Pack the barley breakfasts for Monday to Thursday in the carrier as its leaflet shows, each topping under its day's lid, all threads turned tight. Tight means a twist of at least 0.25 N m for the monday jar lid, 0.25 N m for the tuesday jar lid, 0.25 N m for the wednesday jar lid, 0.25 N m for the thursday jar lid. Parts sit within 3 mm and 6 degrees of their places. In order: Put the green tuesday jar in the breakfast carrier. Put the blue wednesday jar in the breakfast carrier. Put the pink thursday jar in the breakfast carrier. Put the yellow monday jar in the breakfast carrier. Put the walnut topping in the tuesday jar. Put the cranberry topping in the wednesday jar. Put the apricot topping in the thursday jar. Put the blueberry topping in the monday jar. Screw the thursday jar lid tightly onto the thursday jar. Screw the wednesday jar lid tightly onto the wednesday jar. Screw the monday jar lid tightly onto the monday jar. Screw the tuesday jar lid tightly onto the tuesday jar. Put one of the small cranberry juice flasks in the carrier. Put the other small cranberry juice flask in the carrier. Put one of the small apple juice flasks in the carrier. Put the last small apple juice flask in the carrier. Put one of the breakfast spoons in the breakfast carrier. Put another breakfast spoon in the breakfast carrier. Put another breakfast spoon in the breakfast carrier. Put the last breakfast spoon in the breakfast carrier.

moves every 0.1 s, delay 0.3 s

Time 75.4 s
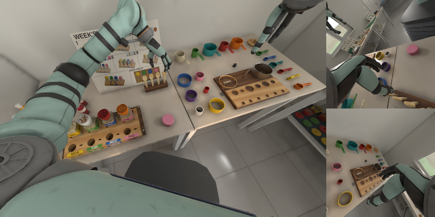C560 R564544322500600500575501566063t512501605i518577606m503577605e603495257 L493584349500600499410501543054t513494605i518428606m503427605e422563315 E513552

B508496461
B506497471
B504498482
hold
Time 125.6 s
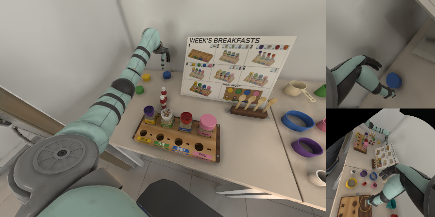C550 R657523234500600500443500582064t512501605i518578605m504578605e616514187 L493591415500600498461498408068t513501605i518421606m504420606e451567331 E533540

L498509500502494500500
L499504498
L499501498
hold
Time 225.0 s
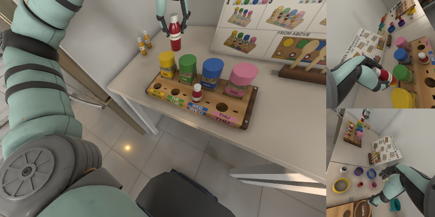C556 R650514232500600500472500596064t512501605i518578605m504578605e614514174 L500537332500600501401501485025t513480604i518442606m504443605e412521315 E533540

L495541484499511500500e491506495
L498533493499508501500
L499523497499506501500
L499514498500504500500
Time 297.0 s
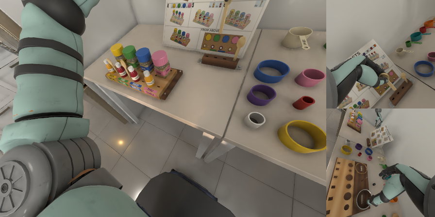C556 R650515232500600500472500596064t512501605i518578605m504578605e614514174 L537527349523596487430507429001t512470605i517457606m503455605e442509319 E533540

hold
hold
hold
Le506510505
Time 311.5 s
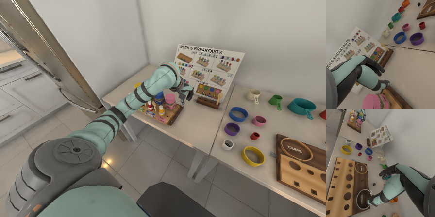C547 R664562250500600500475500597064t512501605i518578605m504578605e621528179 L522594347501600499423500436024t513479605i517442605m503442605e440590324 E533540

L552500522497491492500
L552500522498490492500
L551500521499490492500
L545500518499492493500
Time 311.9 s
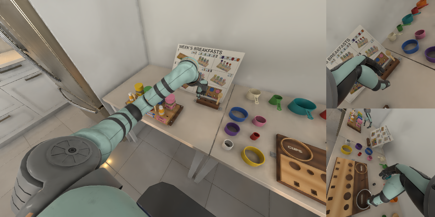C547 R664562250500600500475500597064t512501605i518578605m504578605e620528179 L544595356510599493432502427024t513479605i517442605m503442605e458589325 E533540

L537500515499493494500
L526500511500494495500
L515500507501496496500
L507500504
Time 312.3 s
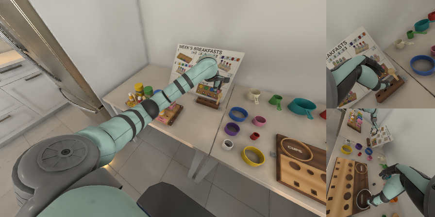C547 R664562250500600500475500597064t512501605i518578605m504578605e620528179 L565596365520597490442504419024t513479605i517442605m503442605e477583323 E533540

L502500501501499498500
L500500500
hold
hold
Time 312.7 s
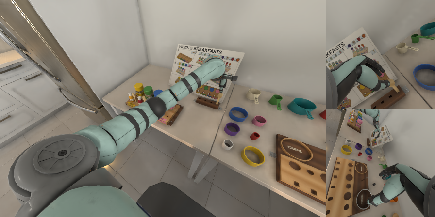C547 R664562250500600500475500597064t512501605i518578605m504578605e620528179 L572597368525596491446506416024t513479605i517442605m503442605e484579322 E533540

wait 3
L497498500
hold
hold
L498498499
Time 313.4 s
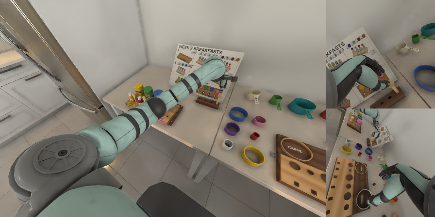C547 R664562250500600500475500597064t512501605i518578605m504578605e620528179 L573597368526596492447507416024t513479605i517442605m503442605e484579322 E533540

hold
L498499499
L499505499
L500513499
L500518499
L499520499
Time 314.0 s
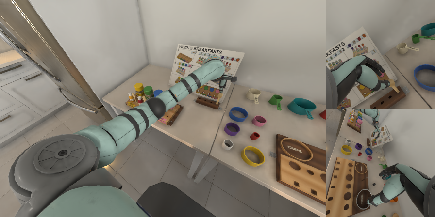C547 R664562250500600500475500597064t512501605i518578605m504578605e620528179 L572597368526596492447507416024t513479605i517442605m503442605e483580322 E533540

L498516499
L498510499
hold
L499500499
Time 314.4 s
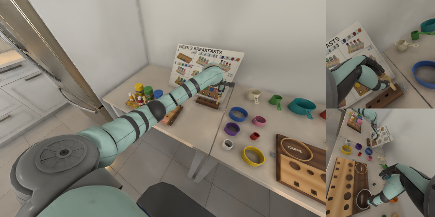C547 R664562250500600500475500597064t512501605i518578605m504578605e620528179 L573605368526596492447507416024t513479605i517442605m503442605e483583320 E533540

hold
hold
L498498500t500496500i500503500m500503500
Lt500494500i500506500m500505500
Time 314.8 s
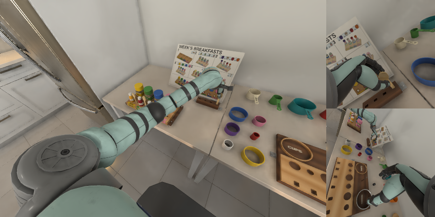C547 R664562250500600500475500597064t512501605i518578605m504578605e620528179 L573609368526596492447507416024t513479605i517442605m503442605e483584320 E533540

Lm500505500
Lt500495500i500506500m500506500
Lt500495500i500506500m500506500
Lt500495500i500506500m500506500
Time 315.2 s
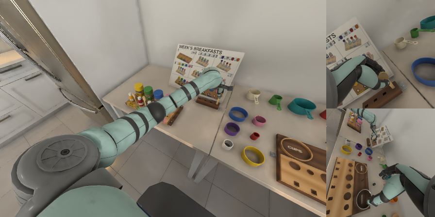C547 R664562250500600500475500597064t512501605i518578605m504578605e620528179 L573609368526596492447507416017t513475605i517446606m503446605e483584320 E533540

Lt500495500i500506500m500506500
Lt500494500i500506500m500506500
Lt500497499m500503499
Lt500494498i500504498
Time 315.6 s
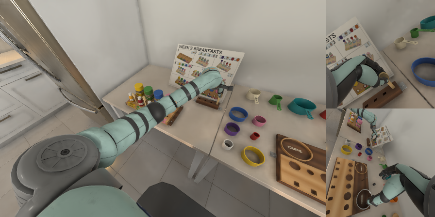C547 R664562250500600500475500597064t512501605i518578605m504578605e620528179 L573609368526596492447507416004t513470605i517453606m503453606e483584320 E533540

Lt500493497
hold
Lt500494498
hold
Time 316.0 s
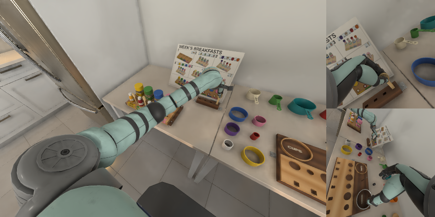C547 R664562250500600500475500597064t512501605i518578605m504578605e620528179 L573609368526596492447507416001t513469605i518455606m503455606e483584320 E533540

L499498499500501500500
L499496499500502500500
L498494499
L498491499
L499488499
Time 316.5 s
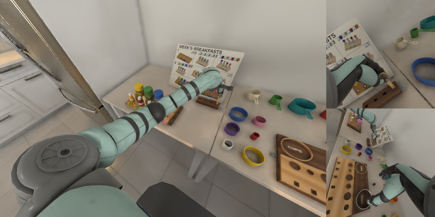C547 R664562250500600500475500597064t512501605i518578605m504578605e620528179 L573609368526596492446507416001t513468605i518454606m503455606e483584320 E533540

L499485499
L498484499
L498484499
L499487499
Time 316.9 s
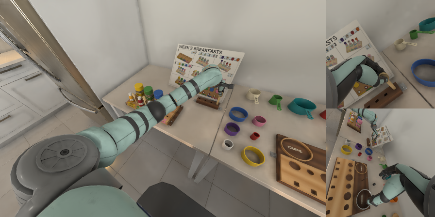C547 R664562250500600500475500597064t512501605i518578605m504578605e620528179 L573606368526596491445507417001t513468605i518454606m503455606e483583320 E533540

L499491500
L498495500
hold
L498498499
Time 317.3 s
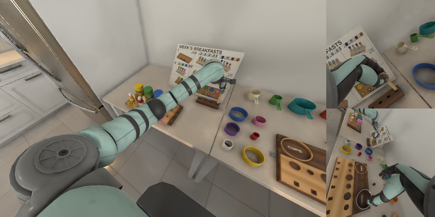C547 R664562250500600500475500597064t512501605i518578605m504578605e620528179 L573600368526596491445507417001t513468605i518454606m503455606e484580321 E533540

hold
hold
L489490497
L476483494
L460486490
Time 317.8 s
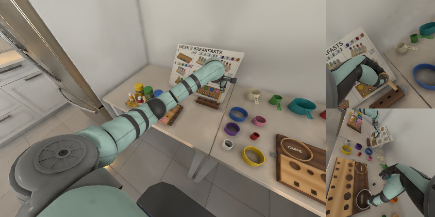C547 R664562250500600500475500597064t512501605i518578605m504578605e620528179 L573599368526596491445507417001t513468605i518454606m503455606e484580321 E533540

L446491486
L440494484
L439495484
L440496483499501501500
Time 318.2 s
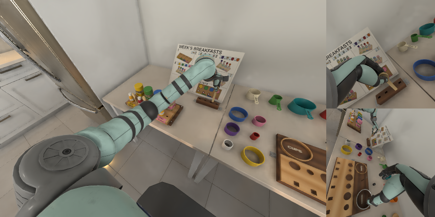C547 R664562250500600500475500597064t512501605i518578605m504578605e620528179 L560594364526596492445508417001t513468605i518454606m503455606e475584323 E533540

L440498483
L440500482
L440502481
L441505479
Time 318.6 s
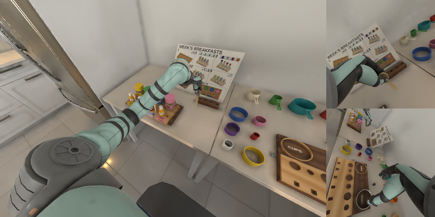C547 R664562250500600500475500597064t512501605i518578605m504578605e620528179 L534592357526596492445509417001t513468605i518454606m503455606e454593323 E533540

L443507479e449507475
L451508481e457507473
L460507483e465504475
L471506488
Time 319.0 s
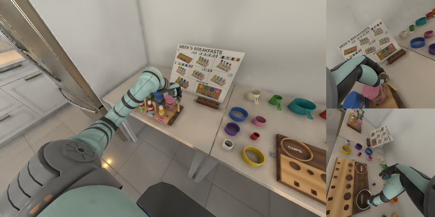C547 R664562250500600500475500597064t512501605i518578605m504578605e620528179 L508594349526596492445508417001t513468605i518454606m503455606e429597316 E533540

L481504492
L488503495
L493501498
L497500499
